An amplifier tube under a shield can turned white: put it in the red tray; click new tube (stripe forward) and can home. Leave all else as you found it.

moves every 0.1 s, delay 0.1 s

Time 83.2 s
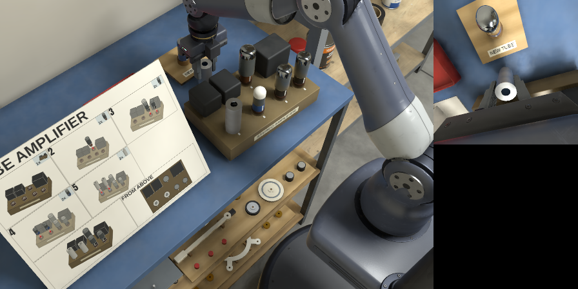C556 R489713457500600500578499563036e544614406

hold
hold
hold
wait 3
R501498500
hold
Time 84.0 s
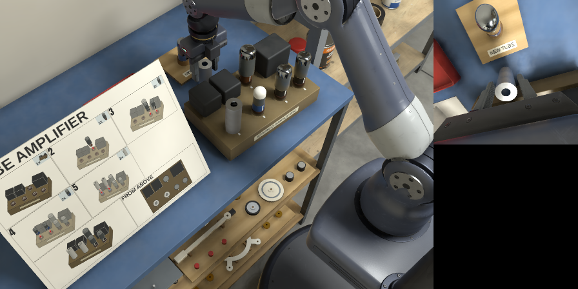C556 R489714456500600500578499563050e544614405

hold
R501499499
hold
R501498499
R501493500
R501486500
R501474500
R502463499
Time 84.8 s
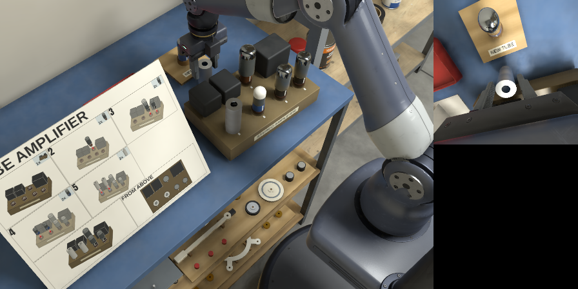C556 R489711456500600500578499563050e544613405

R504455497
R507452494
R513454488
R520460481500500501497
R527468474
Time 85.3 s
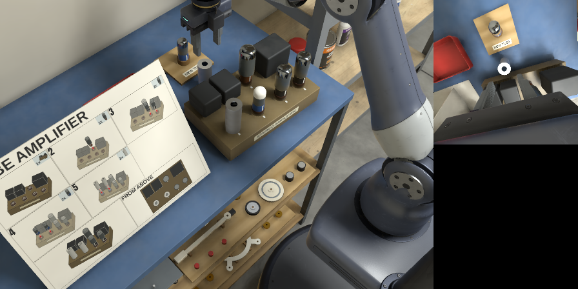C556 R492688454500600501578499563050e552604398

R532476469
R535486466501500500500
R536494466
R536501465501500501500
R534509467
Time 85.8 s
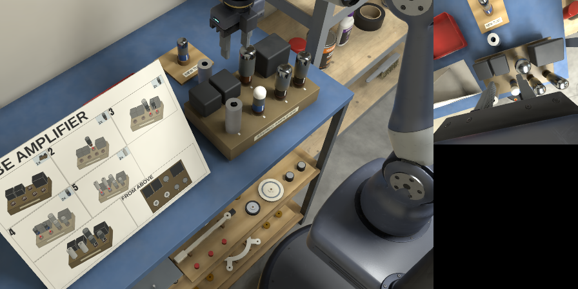C556 R509677437499600502578500563047e570592382

R527519474
R518527483
R510524491
R504516497
R501508500
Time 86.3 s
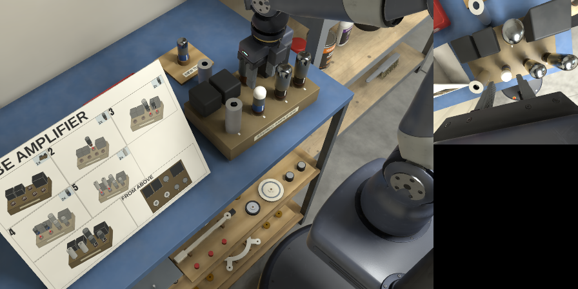C556 R521687425498600503577500563047e579588374

R501502500
hold
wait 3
R500500500
R500500501
R500500501
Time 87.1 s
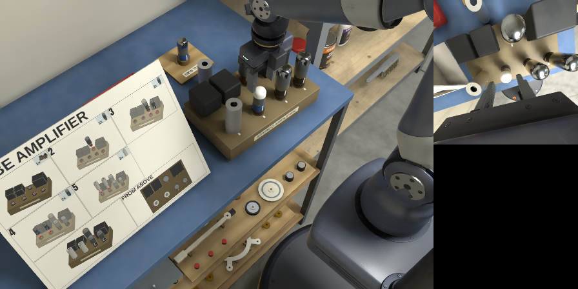C556 R521689425498600503578500563047e578589374

hold
hold
R501506500
R501514500
R500524500
R500530500
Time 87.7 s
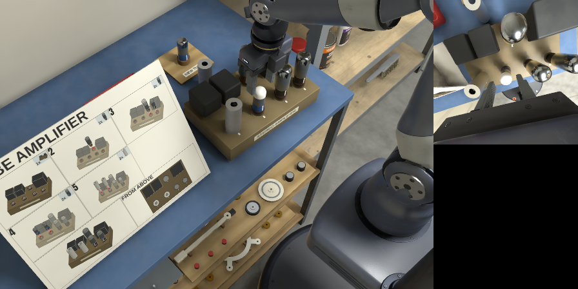C556 R521692425498600503578500563047e577589375

R501526500
R501517500
R501508500
hold
hold
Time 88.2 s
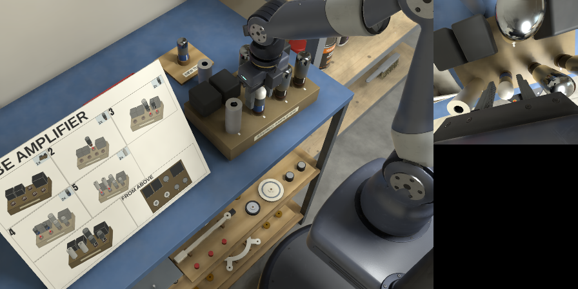C556 R521703425498600503577500563047e571591380

R501500500500500500467
hold
hold
hold
hold
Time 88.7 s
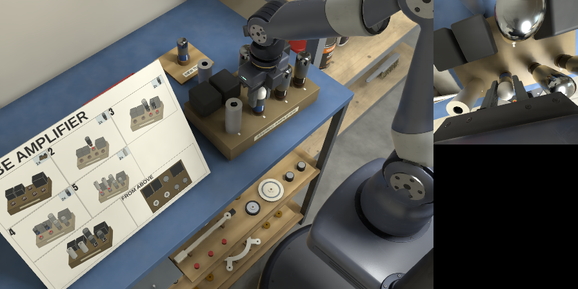C556 R521704425498600503577500563028e571591380

hold
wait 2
R500492500
R500484500
R499471500
R497459500
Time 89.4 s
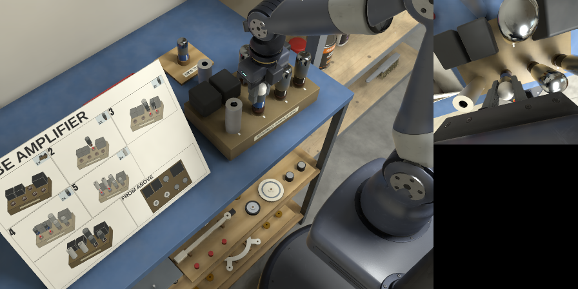C556 R521699425498600503578500563028e573590379

R488454501
R477456502500499500500
R464467503
R454479504500499500500
R449491505
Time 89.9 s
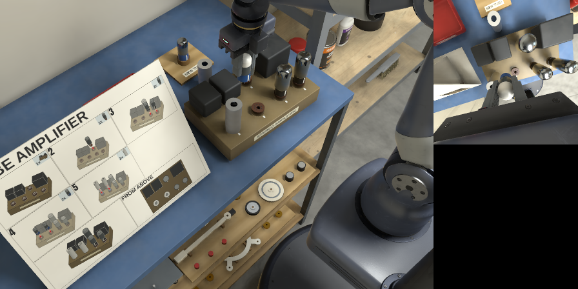C556 R508677426498600503577500564028e575589375

R448498506500499501500
R447500508
R448500510500499501500
R449500513
R450500515
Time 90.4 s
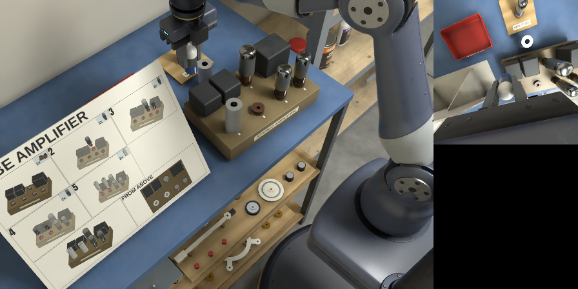C556 R479676430498600503576500565028e554598385

R451502518500499500500
R452507519
R458519518500499501500
R466532515
R475542511
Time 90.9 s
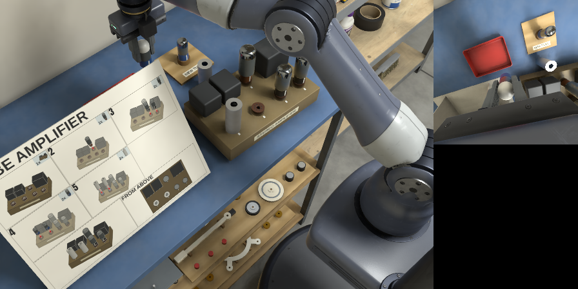C556 R453682440498600502575500566028e530620396

R484547507
R491550505
R496549503
R499540501
R501529500
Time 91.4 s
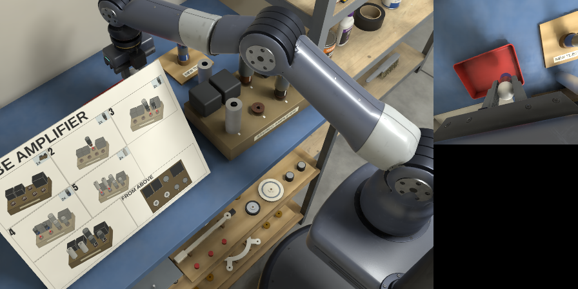C556 R446709443498600502575500566028e521636400

R501519500
R501511500
R501505500
hold
hold
R502501500500500500516
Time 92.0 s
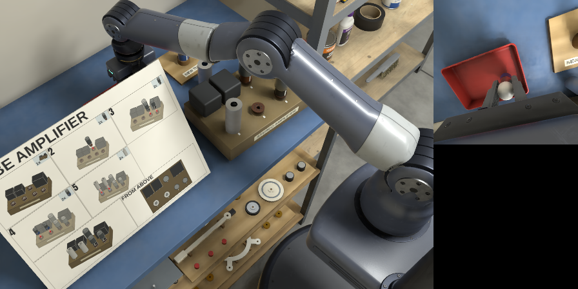C556 R446717443498600503575500566028e520639401

hold
hold
hold
hold
hold
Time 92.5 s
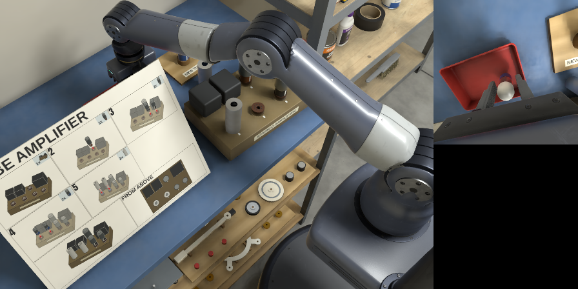C556 R446717443498600502575500566044e520639401

hold
hold
hold
hold
hold
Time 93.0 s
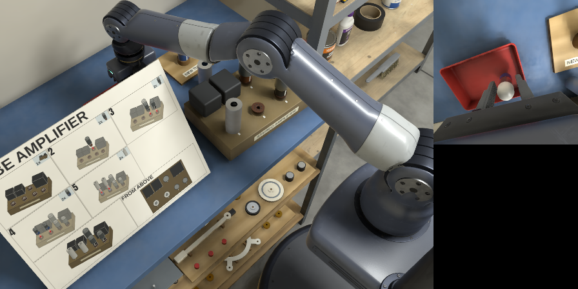C556 R446717443498600503575500566044e520639401

R502498500
hold
hold
hold
R501493500
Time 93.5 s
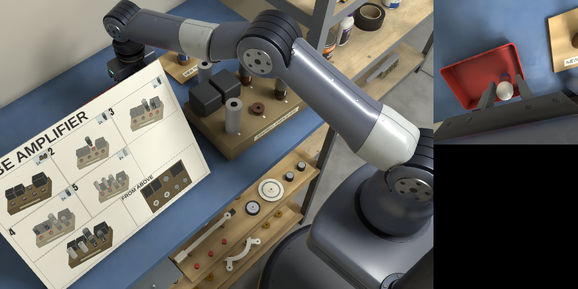C556 R446717443498600503575500566044e520638401

R501484499
R501471499
R501460501
R504455504
R508455509500500500506
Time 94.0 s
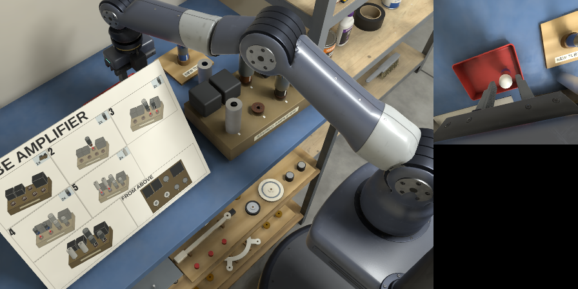C556 R446705443498600503575500566044e521635400

R516464520
R524478530499499499500
R529491538
R531500541499499499500
R532505541499499499500
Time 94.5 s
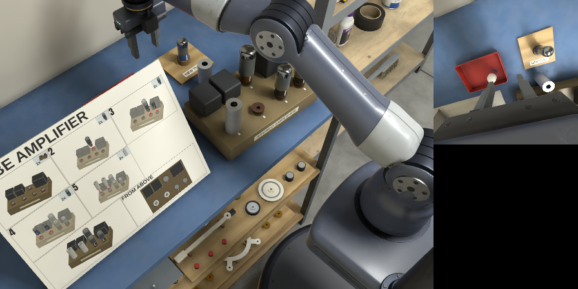C556 R456690456498600502574500567050e526633406

R531508539
R529512537499499499500
R525515531
R515515520
R508512509
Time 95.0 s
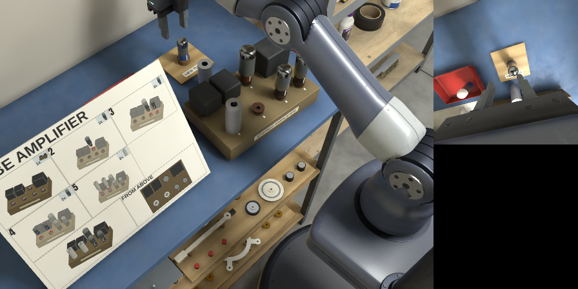C556 R471696476500600500573500568050e533637417

R503506502
hold
R501499500
hold
R501501499
R502506499
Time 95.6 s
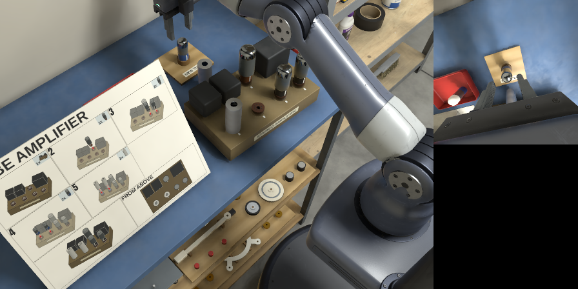C556 R473699479500600500573500568050e533638419

R502513499
R503524499
R503532499
R503528500
R502518500
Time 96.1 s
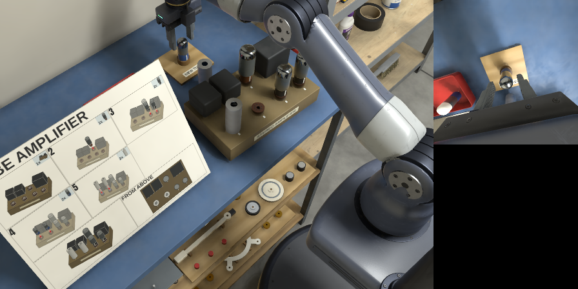C556 R474709479500600500573500568050e533638419

R501508499
hold
hold
R501499500500500500464
hold
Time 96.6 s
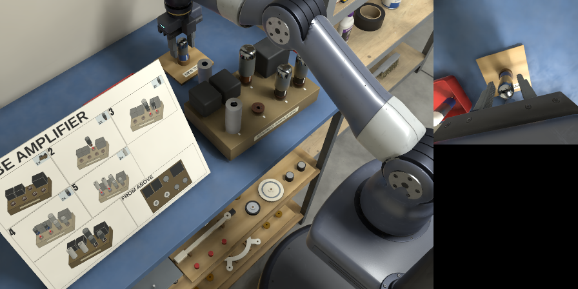C556 R474715478500600500573500568050e533639419

hold
hold
hold
hold
hold
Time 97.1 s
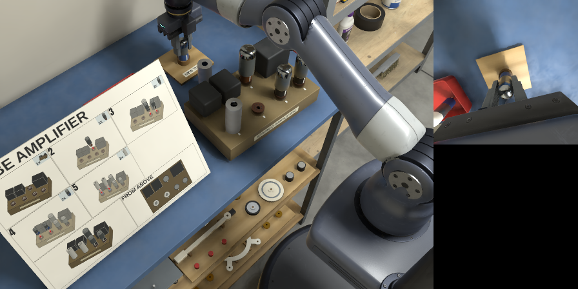C556 R474715479500600500573500568028e533639420

hold
R501493500
R501484499
R501470499
R502459498
R504452494
R508450489
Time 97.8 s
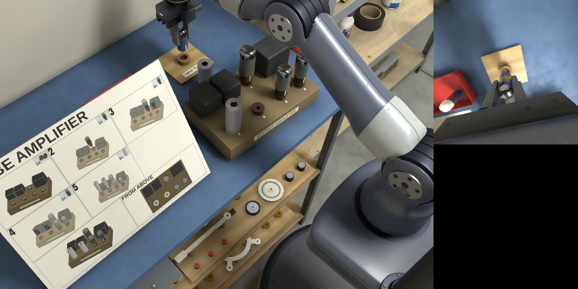C556 R474703478500600500573500568028e534636418

R513453480
R518461472500501500500
R523473464
R527485458500501500500
R531492456
